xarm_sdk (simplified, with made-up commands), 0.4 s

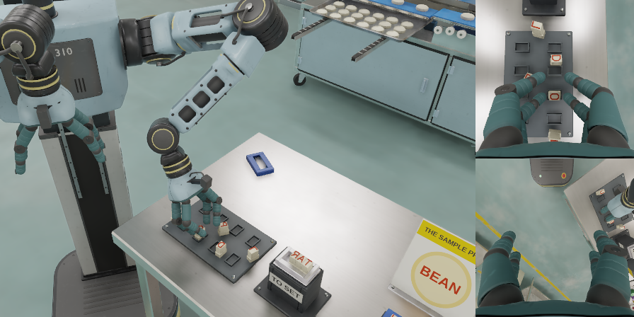R 411 27 316, 0 0 -100, 0 100 0, 112, tips 19 -66 131, 19 66 131, -19 66 131, -19 -66 131. L 400 273 59, 42 27 -87, 55 -84 0, 27, tips 19 22 131, 19 -21 131, -19 -22 131, -19 22 131. Base. Camera 1083 154 813, -75 21 -63, 26 97 2
right.set_servo_cartesian([411.0, 26.9, 315.7, -179.9, -0.1, 180.0])
right.set_gripper_position(850)
right.move_thumb(18.6, -65.8, 131.2)
right.move_index(18.6, 65.7, 131.2)
right.move_middle(-18.6, 65.7, 131.2)
right.move_ring(-18.6, -65.7, 131.2)
left.set_servo_cartesian([400.3, 273.3, 59.5, 179.9, -29.6, 33.1])
left.set_gripper_position(205)
left.move_thumb(18.6, 21.6, 130.7)
left.move_index(18.6, -21.5, 130.8)
left.move_middle(-18.6, -21.8, 130.9)
left.move_ring(-18.6, 21.8, 130.8)
base.move(0.0, 0.0, 0.0)

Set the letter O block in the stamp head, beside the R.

right.set_servo_cartesian([411.0, 27.0, 315.6, -179.9, -0.1, 180.0])
left.set_servo_cartesian([399.9, 273.0, 49.4, 179.9, -29.3, 33.3])
left.set_gripper_position(107)
left.move_thumb(18.6, 16.0, 130.2)
left.move_index(18.6, -15.1, 130.8)
left.move_middle(-18.6, -15.4, 130.9)
left.move_ring(-18.6, 15.4, 130.8)
base.move(-0.1, -0.1, 0.0)
